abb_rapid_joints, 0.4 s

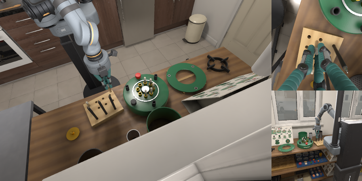R joints 24 -49 45 102 -10 38 40, 549 102 147, 0 0 -100, 41 91 0, 11. Torso joints 822. Base. Camera 1011 122 687, -56 15 -82, 38 92 -9
MoveAbsJ [23.7,-49.3,44.7,102.4,-10.2,38.3,40.3], vmax, fine, tool0;
g_MoveTo 10.9;
Set_torso [821.7];
Set_base [0.0,0.0,0.0];

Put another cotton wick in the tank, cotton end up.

MoveAbsJ [13.5,-47.2,46.8,89.6,-13.3,50.6,51.0], vmax, fine, tool0;
g_MoveTo 8.0;
Set_base [0.0,-0.1,0.0];
